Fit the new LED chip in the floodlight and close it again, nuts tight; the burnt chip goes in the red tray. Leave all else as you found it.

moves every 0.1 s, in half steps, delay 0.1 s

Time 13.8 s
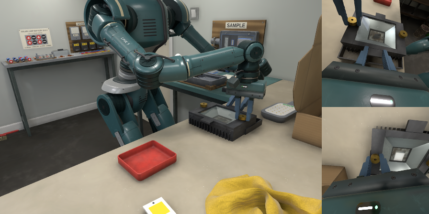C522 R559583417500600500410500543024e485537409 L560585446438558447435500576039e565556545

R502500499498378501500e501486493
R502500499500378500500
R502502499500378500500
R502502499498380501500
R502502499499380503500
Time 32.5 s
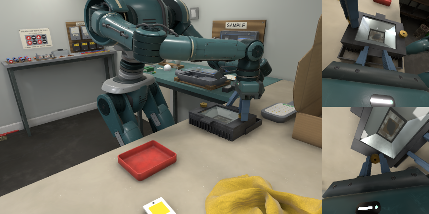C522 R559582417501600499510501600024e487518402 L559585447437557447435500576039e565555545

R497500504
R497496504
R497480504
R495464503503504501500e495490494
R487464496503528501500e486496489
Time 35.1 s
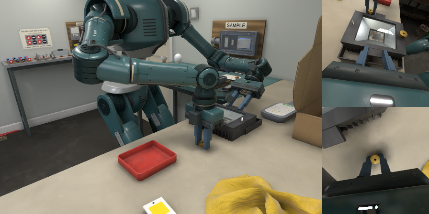C522 R523596398500600500558500419026e450527391 L559585447437557447435500576039e565555545

R500500500
R500488500
R500466500
R499450498500514500500
R499446498500538500500
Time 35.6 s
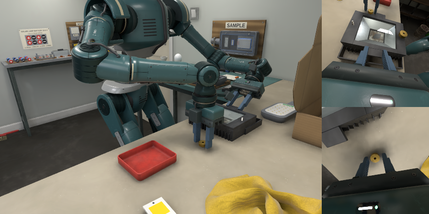C522 R523593398500600500558500419038e450526390 L559585447437557447435500576039e565555545

R500444504500566500500
R501440515500588500500e504482495
R504446534500600500500e513488498
R510462554500606500500e521500502
R512482572500608500500e530512507
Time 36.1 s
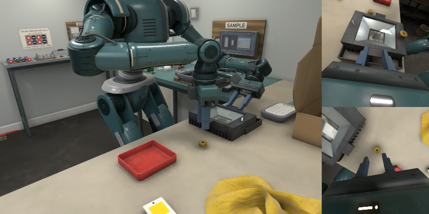C522 R523577402500600500500500400038e450522389 L559585447437557447435500576039e565555545

R516492584500608500500
R516496588499608498500
R514496589499608498500
R514496589501608497500
R517496590502608499500
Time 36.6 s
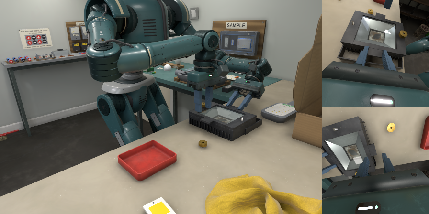C522 R527574423500600499417500444038e460527392 L559585446437557447435500576039e565556545

R515498587502604499500e556514525
R514498580502598499500e555502524
R511496564502582499500
R509498547500560500500
R506500529500536500500
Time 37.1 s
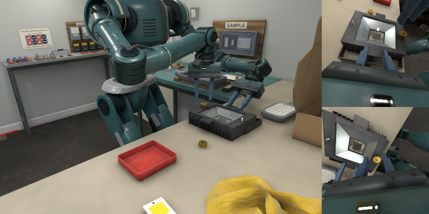C522 R531573445500600500404500530038e474532399 L559585446437557447435500576039e565556545

R502500513500516500500
hold
hold
hold
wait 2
R503518501
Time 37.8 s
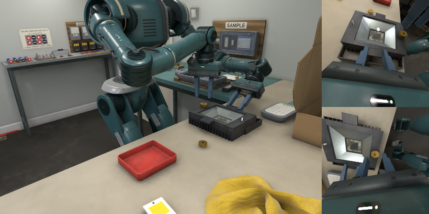C522 R532573449500600500411500545038e477533401 L559585446437557447435500576039e565556545

R504536500
R504546500
R502544499
R501528502
R500510500
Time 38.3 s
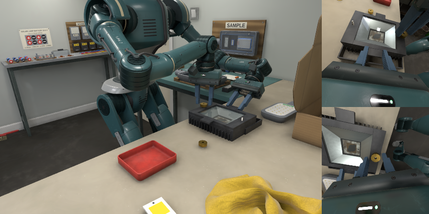C522 R533582449500600500411500545038e476537403 L559585446437557447435500576039e565556545

hold
R500500500502500499462
hold
R500500500500500500500
hold
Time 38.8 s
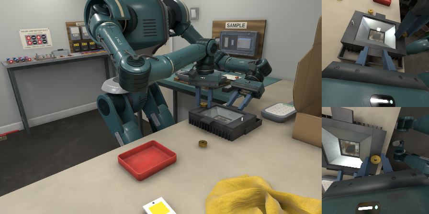C522 R533583449500600500411500545027e475537403 L559585446437557447435500576039e565556545

hold
hold
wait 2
R502500499500452500500
R502500499498402501500
R502500499498380501500
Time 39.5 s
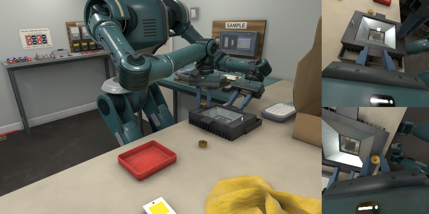C522 R532583449500600500403500524024e475536402 L560585446437558447435500576039e565556545

R502500499498380501500
R502500499498378501500
R502500499498378501500
R502500499498378501500
R502500499498378501500
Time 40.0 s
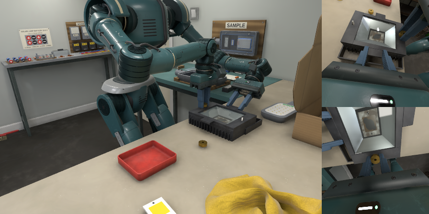C522 R532583449500600500435501424024e477530400 L560585446438558447435500576039e565556545

R500500500498378501500
R500500500498380501500
R500500500496380502500
R500500500496380502500
R500500500498380501500
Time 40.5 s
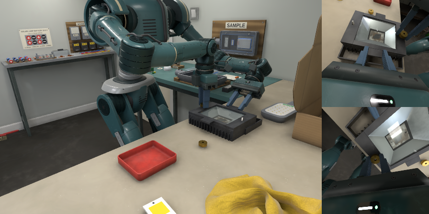C522 R533583449500600500538500407024e478524398 L560585446438558447435500576039e565556545

R500500500498380501500
R500500500499378503500
R500500500499378503500
R500500500499380503500
R500500500499380503500
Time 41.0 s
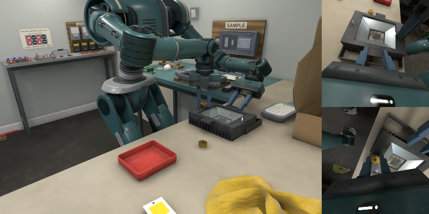C522 R533583449500600500600500492024e479519398 L560585446438558447435500576039e565556545

R498500501499380503500
R498500501499380503500e506476499
R497502499499380503500
R497502499499380503500
R497502499497380504500
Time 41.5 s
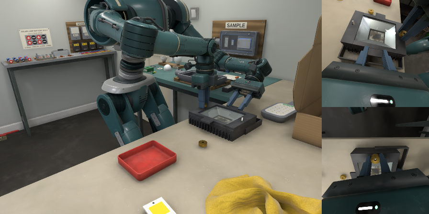C522 R533583449501600501552499585024e480514397 L560585446438558447435500576039e565555545

R497502499497380504500
R497502499497380504500
R497502499496396502530
R497500499498476501500
R499500498498566501500
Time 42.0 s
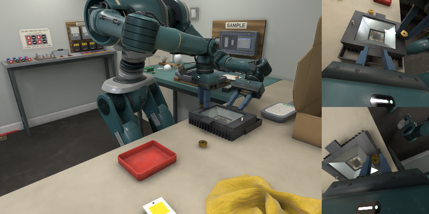C522 R533583449500600500459500591029e481510397 L560585446438558447435500576039e565555545

R502500499500612500500
R503500501499620498500
R500500500499622498500
R500498500499622498500e497508499
R500500500499622498500
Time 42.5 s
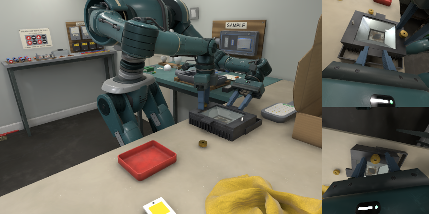C522 R533583449500600500555500583054e481514398 L560585446438558447435500576039e565555545

R500500500501622497500
R500500500501620497500
R500500500502620499500
R501500502502620499500
R500500500499622498500
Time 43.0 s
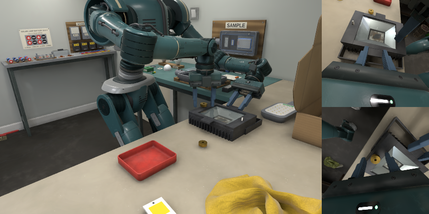C522 R533583449500600500599500488054e480518398 L560585446438558447435500576039e565556545

R502500499499622498500
R502500499499620498500e496512500
R500500500502620499500
R500498500501622497500
R500500500499622498500
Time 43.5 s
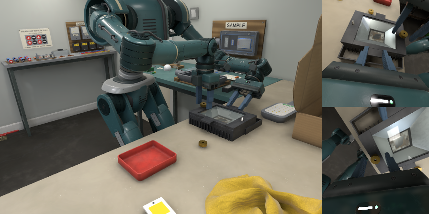C522 R533583449500600500534500406054e479522398 L560585446438558447435500576039e565555545

R500500500499622498500
R500500500502620499500
R500500500502620499500
R500500500500622500500
R501500502499622498500e498516505
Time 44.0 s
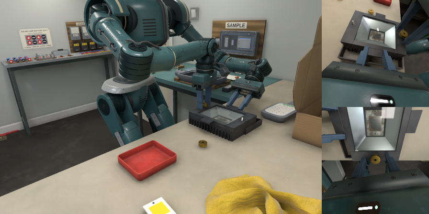C522 R533583449500600500431500428054e477528400 L560585446438558447435500576039e565555545

R500500500499620498500
R500500500501620497460
R500500500502622499460
R501500502502614499460
R500500500500572500460
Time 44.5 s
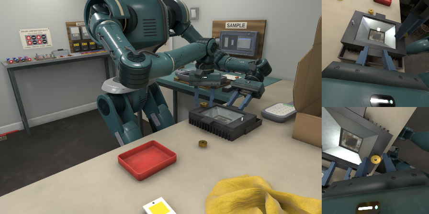C522 R533583449500600500404500529037e476534402 L560585446438558447435500576039e565556545

R500500500500526500500
hold
R502500499500500500500
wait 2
R502500499500450500500
R502500499500400500500
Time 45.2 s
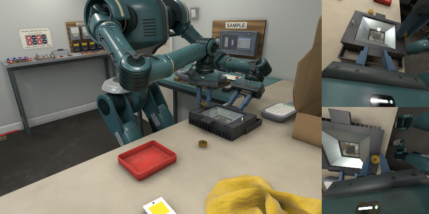C522 R532583449500600500411500546024e475537403 L560585446438558447435500576039e565556545

R502500499498380501500
R502500499498378501500
R502500499498376501500
R502500499498376501500
R502500499498378501500
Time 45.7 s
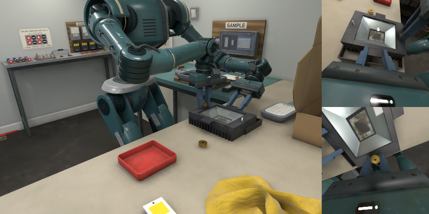C522 R532583449500600500418500443024e476531400 L560585446438558447435500576039e565556545

R502500499498378501500
R502500499498376501500
R502500499498376501500
R502500499498378501500
R502500499498378501500
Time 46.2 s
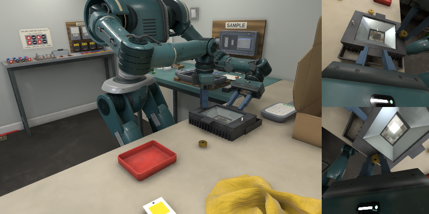C522 R532583449500600501513501401024e478525398 L560585446438558447435500576039e565556545

R502500499498376501500
R502500499498376501500
R500500500498376501500
R500500500498378501500
R500502500498378501500
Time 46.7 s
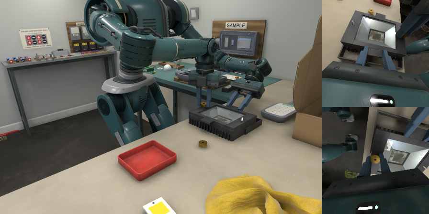C522 R533582449500600501595500469024e479520398 L560585446438558447435500576039e565556545

R500502500498378501500
R500502500499380503500
R500502500499380503500
R498502501499378503500e510476502
R498502501497378504500
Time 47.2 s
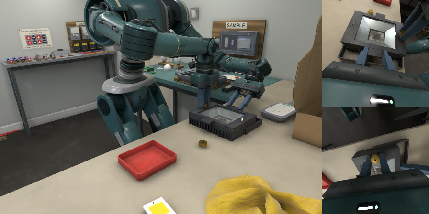C522 R533582449501600501571499571024e480515397 L560585446438558447435500576039e565555545

R498502501496378502500
R498502501499378503500
R497502499499380503500
R497502499499396503530
R497502499498476501500
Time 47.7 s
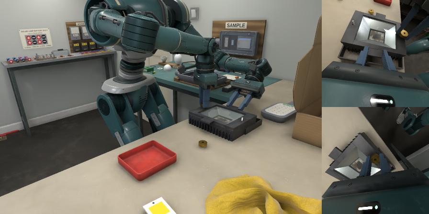C522 R533582449501600501469500595025e481510397 L560585446438558447435500576039e565555545

R502500499497566499500
R500500500500612500500
R500500500502620499500
R502500499499622498500
R502500499499622498500
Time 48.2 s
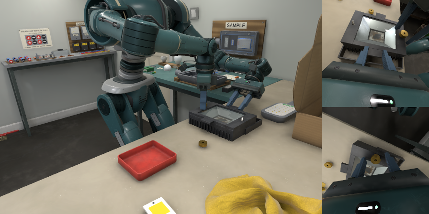C522 R533583449500600500535500594054e481513397 L560585446438558447435500576039e565555545

R500500500499620498500
R498500501501620497500e496512500
R500500500501622497500
R502500499501622497500
R500500500500622500500
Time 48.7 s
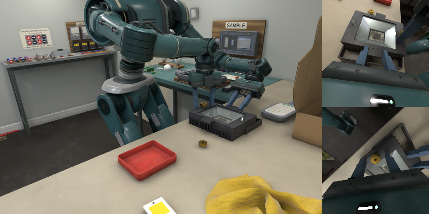C522 R533583449500600500599500510054e480516398 L560585446438558447435500576039e565555545

R500500500500622500500
R501500502501620497500
R500500500501620497500e496512502
R500500500499620498500
R500498500500622500500
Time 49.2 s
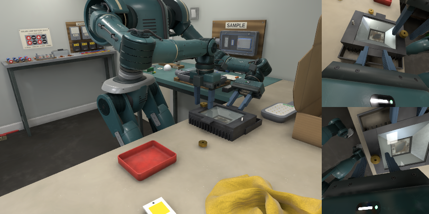C522 R533583449500600500554500416054e479521398 L560585446438558447435500576039e565555545

R500500500502622499500
R500500500501622497500
R500500500499620498500
R501500502499620498500
R502500499500622500500
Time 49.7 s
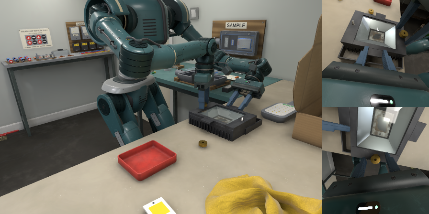C522 R533583449500600500448500414054e477527399 L560585446438558447435500576039e565555545

R500500500502622499500
R500500500501620497500
R500500500499620498460e496518506
R501500502500620500460
R501500502502614499460
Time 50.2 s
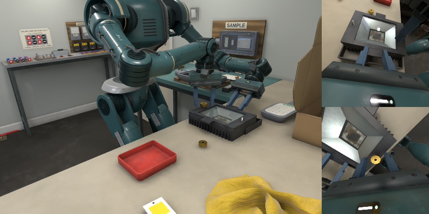C522 R533583449500600500400500508046e476533401 L560585446438558447435500576039e565555545

R500500500502572499460
R499500498500528500500
R502500499
hold
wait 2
R502500499500450500500
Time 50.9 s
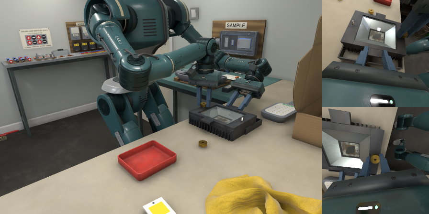C522 R533583449500600500413500550024e475536402 L560585446438558447435500576039e565555545

R502500499498400501500
R502500499498378501500
R502500499498378501500
R502500499498378501500
R502500499498376501500
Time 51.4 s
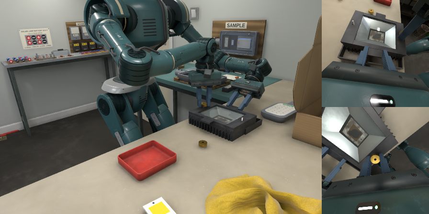C522 R532583449500600500403500474024e476532401 L560585446438558447435500576039e565555545

R502500499498376501500
R502500499499376503500
R502500499499376503500
R502500499498376501500
R502500499498376501500
